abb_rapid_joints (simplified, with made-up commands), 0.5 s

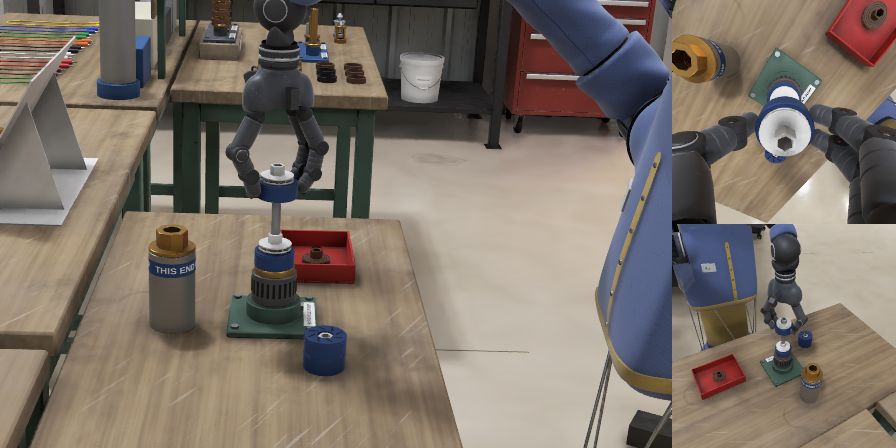R joints 134 6 -114 94 -69 42 -42, 711 121 232, 0 0 -100, -79 -61 0, 53, tips 0 -38 176, 15 36 178, -15 38 178. Torso joints 452. Camera 491 1727 750, 7 -94 -34, -99 -9 5
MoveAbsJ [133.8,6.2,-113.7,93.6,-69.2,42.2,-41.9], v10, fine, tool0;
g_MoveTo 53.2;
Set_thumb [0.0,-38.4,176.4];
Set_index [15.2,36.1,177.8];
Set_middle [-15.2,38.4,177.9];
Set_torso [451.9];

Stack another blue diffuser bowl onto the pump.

MoveAbsJ [132.3,6.5,-113.7,94.7,-68.6,40.4,-40.9], v50, fine, tool0;
g_MoveTo 38.2;
Set_thumb [0.0,-25.8,173.7];
Set_index [15.2,27.4,175.9];
Set_middle [-15.2,28.6,176.0];
